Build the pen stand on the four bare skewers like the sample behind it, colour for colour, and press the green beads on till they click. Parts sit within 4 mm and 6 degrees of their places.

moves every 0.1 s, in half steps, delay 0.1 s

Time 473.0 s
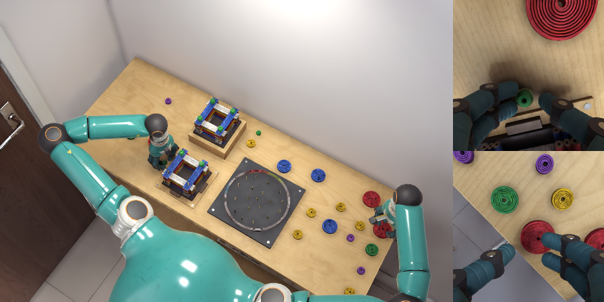C561 R610880392500600500465500594026t500478646i512521646m488521646e597828318 L436895463501600500578500562018t500518645i512483646m488483647e364824444

Lt500496500i500505500m500505500
Lt500496500i500505500m500505500
Lt500496500i500505500m500505500
Lt500499500i500501500m500501500
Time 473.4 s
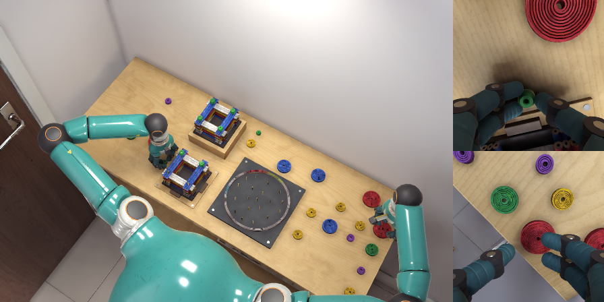C561 R610880392500600500465500594026t500478646i512521646m488521646e597828318 L436895463501600500578500562010t500515646i512487647m488488647e364824444

Lt500496499i500503499m500502499
Lt500493497i500505498m500504498
Lt500491496i500506497m500506497
Li500506497
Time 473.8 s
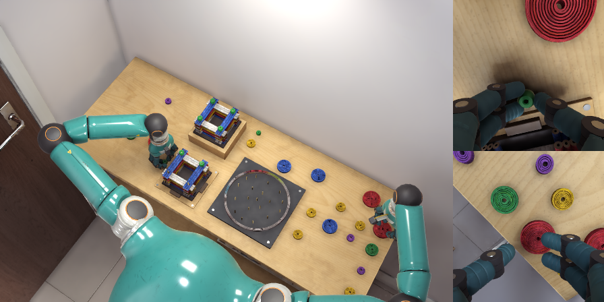C561 R610880392500600500465500594026t500478646i512521646m488521646e597828318 L436895463501600500578500562007t500513645i512488646m488489646e364824444

L500498500t500492497i500507498m500507498
L500488500i500507498m500506498
L500474500500502500500
L503450496500516500500
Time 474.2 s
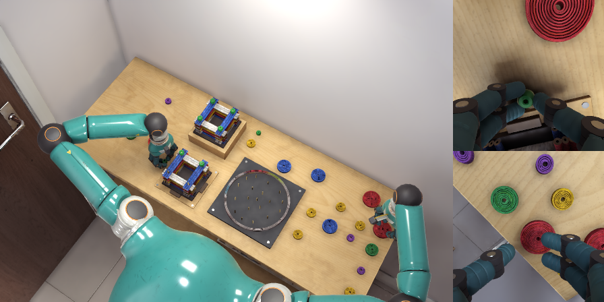C561 R610880392500600500465500594026t500478646i512521646m488521646e597828318 L436893463501600500579500562006t500512645i512489647m488489646e364823443

L507428487500530500500
L517418473500544500500
L526420456498556501500
L537432442498560501500
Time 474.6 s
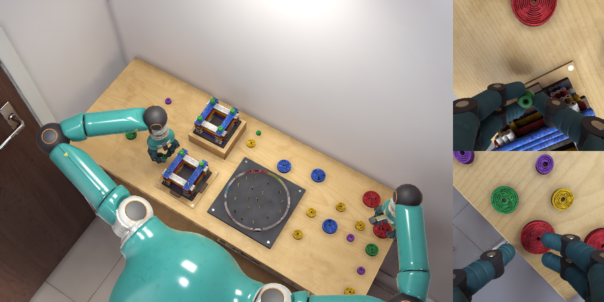C561 R610880392500600500465500594026t500478646i512521646m488521646e598828318 L440874455500600500596500528006t500512645i512489647m488489646e365822444

L542446430500560500500e539494534
L545462423500562500500
L547472420498560501500
L546488421498554501500
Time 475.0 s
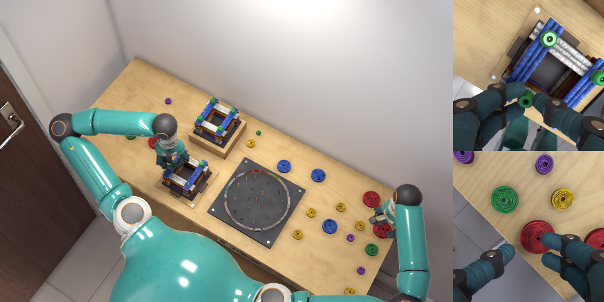C561 R610880392500600500465500594026t500478646i512521646m488521646e598828318 L450866438500600500598500483006t500512645i512489647m488489646e377821453

L540500431497546499500
L527512453497530499500
L514516476499514498500
L504512491e509512509
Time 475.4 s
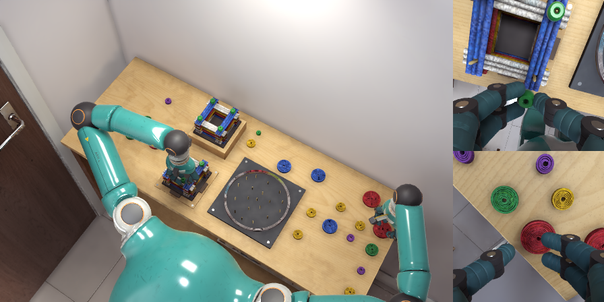C561 R610880392500600500465500594026t500478646i512521646m488521646e598828318 L455868430500600500593500464006t500512645i512489647m488489646e388820460

hold
L500500500497500499500
hold
L500500500500500500500
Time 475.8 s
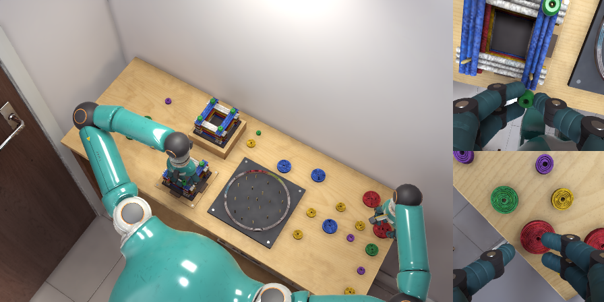C561 R610880392500600500465500594026t500478646i512521646m488521646e597827318 L456869429501600499593499464006t500512645i512489647m488489646e388822461

L501502502
L507504508501500502500
L511506512
L511506512
L508506511
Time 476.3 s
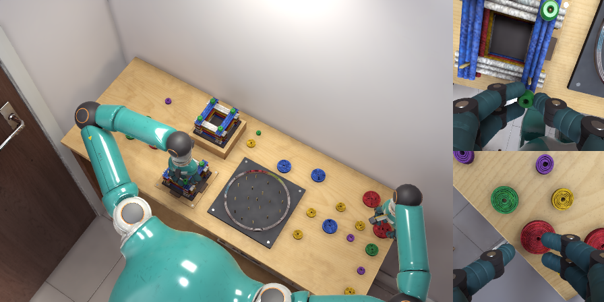C561 R610880392500600500465500594026t500478646i512521646m488521646e598827318 L457869431500600500593500464006t500512645i512489647m488489646e390823462

L505508504
L503512501
L500514500
L498514501
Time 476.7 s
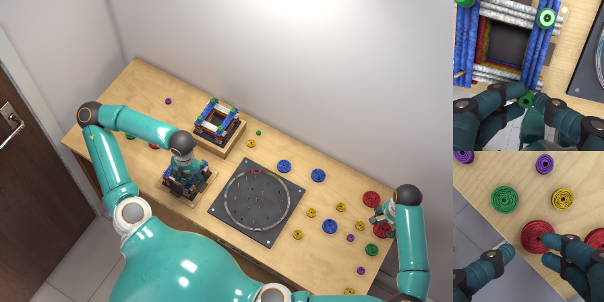C561 R610880392500600500465500594026t500478646i512521646m488521646e598827318 L458872432500600500593500464006t500512645i512489647m488489646e390824462

L500514500
L500512500
L500508500
hold
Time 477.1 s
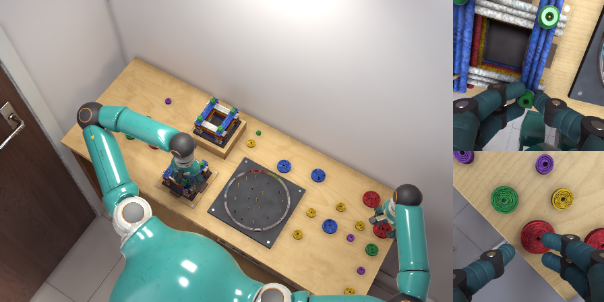C561 R610880392500600500465500594026t500478646i512521646m488521646e598827318 L458874432500600500593500464006t500512645i512489647m488489646e390825462

hold
hold
L500498500t500496498i500504498m500503499
L500496500t500499500i500501500m500501500
L500496500t500501500i500498500m500498500
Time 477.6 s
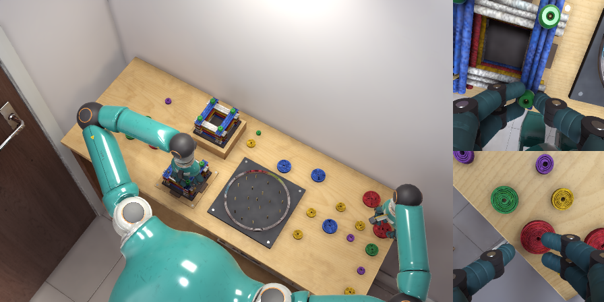C561 R610880392500600500465500594026t500478646i512521646m488521646e597827318 L458874432500600500593500464007t500513645i512488647m488489646e390825462

L500494500t500503500i500497500m500497500
L500490500t500504500i500496500m500496500
L500488500t500508500i500492500m500492500
L495488503t500506500
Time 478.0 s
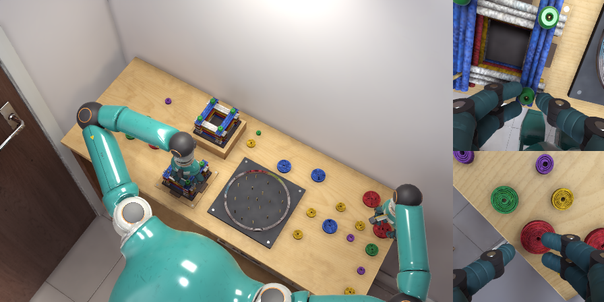C561 R610880392500600500465500594026t500478646i512521646m488521646e597827318 L458872432500600500593500464020t500520645i512482647m488483647e390824462

L487488505i500496500
L480492509
L476496511
L481500508
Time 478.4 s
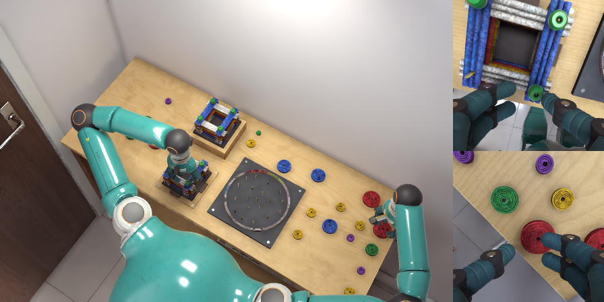C561 R610880392500600500465500594026t500478646i512521646m488521646e597827318 L454870434500600500593500464025t500522645i512479647m488479647e384823459

L489502506
L496506502
L500508500
L500512500
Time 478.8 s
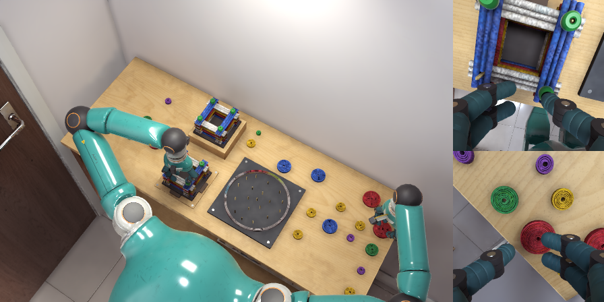C561 R610880392500600500465500594026t500478646i512521646m488521646e598827318 L453871434500600500593500464025t500521645i512479647m488479647e382823458

L500514500e504518507
L498518501501500502500t500502501e511538517
L498522501e517552523
L498522501e522562524
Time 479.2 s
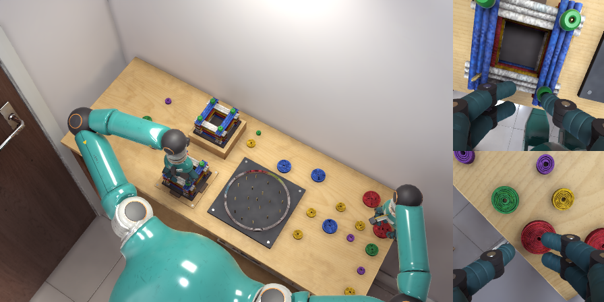C561 R610880392500600500465500594026t500478646i512521646m488521646e597827318 L453873434501600500593499463023t500520644i512479647m488479647e384829460

L496526502t500503502e524566523
Lt500504503e518550517
Lt500505504
hold
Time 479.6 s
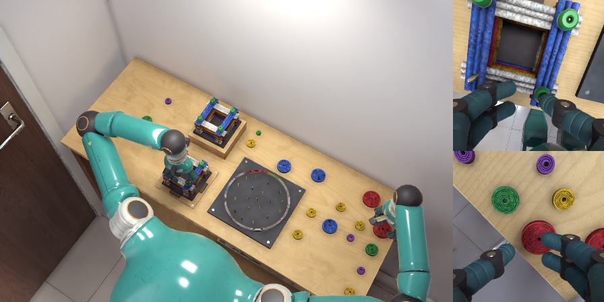C561 R610880392500600500465500594026t500478646i512521646m488521646e598828318 L453873434502600500593498463023t500519643i512479647m488479647e386837463

Lt500506505
L495522503t500507505
L495512503
L496496505501498506500t500508504
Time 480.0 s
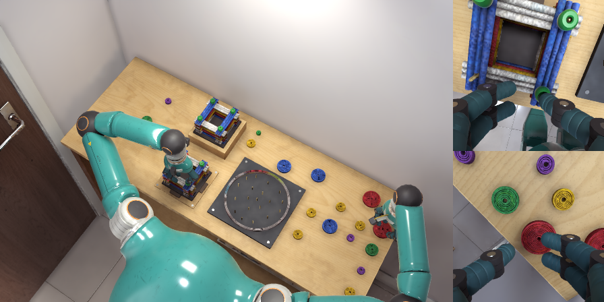C561 R610880392500600500465500594026t500478646i512521646m488521646e598828318 L453872434502600500593498463024t500520646i512479647m488479647e387837463

L500464504501492506500e516476505
L508430507500482504500e522452502
L523418517501462502500t500498498e527440499
L539428529501446502500t500496497e531438499
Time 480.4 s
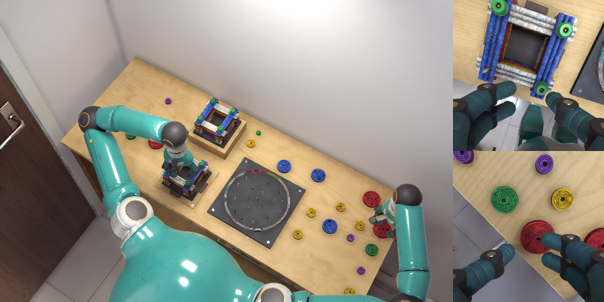C561 R610880392500600500465500594026t500478646i512521646m488521646e598828318 L455860436500600500598500479030t500526648i512479647m488479647e391829463

L552450542500438500500t500496498e537450501
L564474552502434499500t500498499e545472507
L569496556502434499500e548480508
L569508556503434501500e549488510
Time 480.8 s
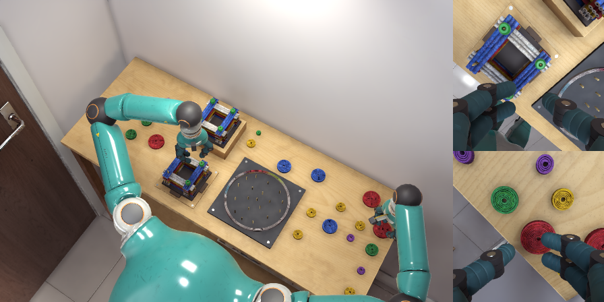C561 R610880392500600500465500594026t500478646i512521646m488521646e597828318 L468853447500600499596500527026t500522646i512479647m488479647e400821465

L568518554502434499500e551498511
L568526554502436499500
L566532555502436499500
L565534553502434499500
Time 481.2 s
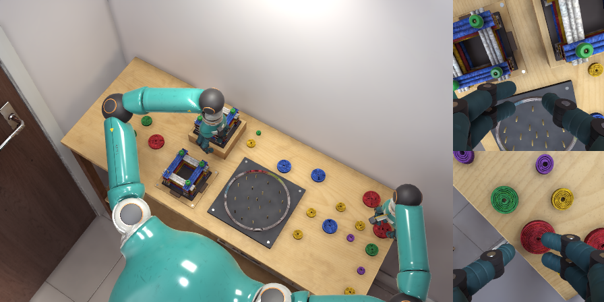C561 R610880392500600500465500594026t500478646i512521646m488521646e597827318 L485859461499600499567501575026t500522646i512479647m488479647e412821467

L564536552502434499500
L563540550502434499500
L563542550502436499500
L563542550502436499500
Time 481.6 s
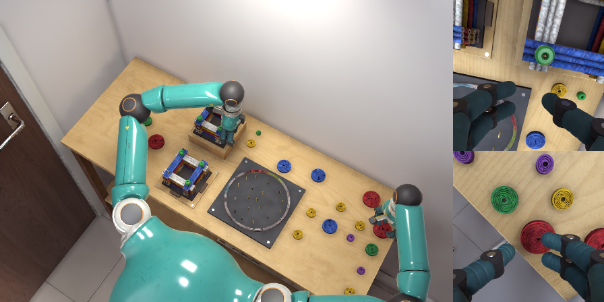C561 R610880392500600500465500594026t500478646i512521646m488521646e597827318 L499867473499600499523501597026t500522646i512479647m488479647e425825469

L561544549502434499500
L560546547502436499500
L556548545503442501500
L550550541503450501500
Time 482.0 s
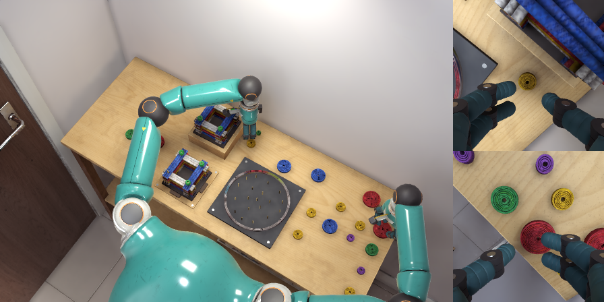C561 R610880392500600500465500594026t500478646i512521646m488521646e597827318 L511877483499600499476500597026t500522646i512479647m488479647e438830468

L536542528504468498500
L519530515502486499500
L507514505502496499500
hold
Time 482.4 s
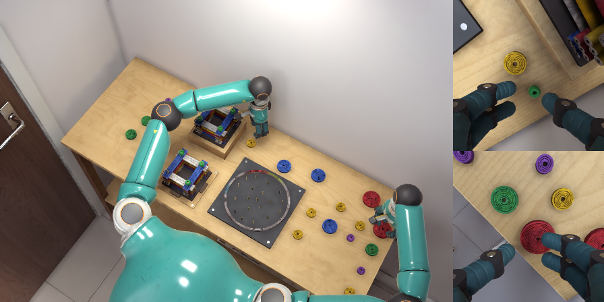C561 R610880392500600500465500594026t500478646i512521646m488521646e597827318 L515883486499600500465499594026t500522646i512479647m488479647e444833467

hold
L502502504499492498500
L505508509499482498500e506498499
L507520517500470500500
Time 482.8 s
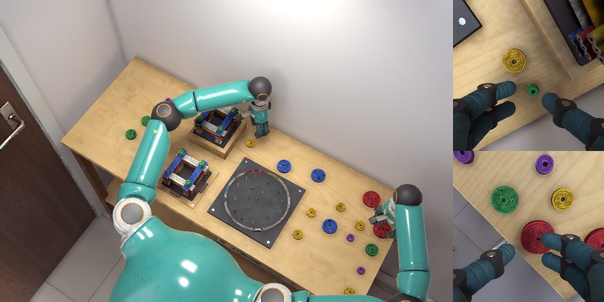C561 R610880392500600500465500594026t500478646i512521646m488521646e597827318 L516884487500600500459500591026t500522646i512479647m488479647e444833467

L509532520500464500500
L507546512500474500500
L503550505500488500500
L501536502
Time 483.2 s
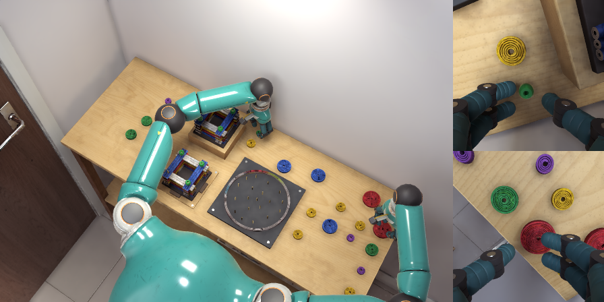C561 R610880392500600500465500594026t500478646i512521646m488521646e598827318 L517893490500600500443500582026t500522646i512479647m488479647e446837467

L500522500
hold
L500504500
Li500499500
hold
Lt500495500i500504500m500504500
L500500500
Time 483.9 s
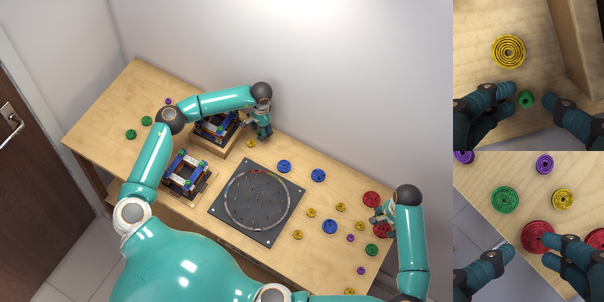C561 R610880392500600500465500594026t500478646i512521646m488521646e597827318 L517895490500600500443500582025t500522646i512480646m488479646e446838467

Lt500495500i500505500m500505500
L500498500t500495500i500505500m500505500
Lt500495500i500505500m500505500
Lt500495500i500505500m500505500
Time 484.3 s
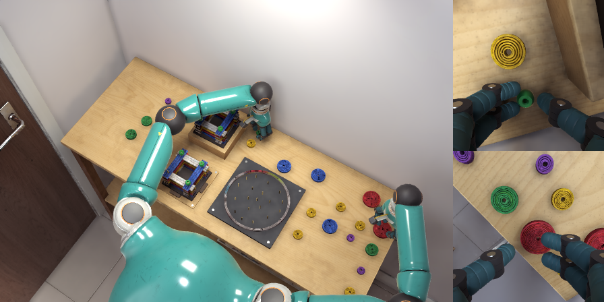C561 R610880392500600500465500594026t500478646i512521646m488521646e597827318 L517895490500600500443500582013t500516646i512485647m488485646e446838467

Lt500495500i500505500m500505500
Lt500499500i500501500m500501500
Lt500496498i500503499m500502499
Lt500493496i500505497m500504497
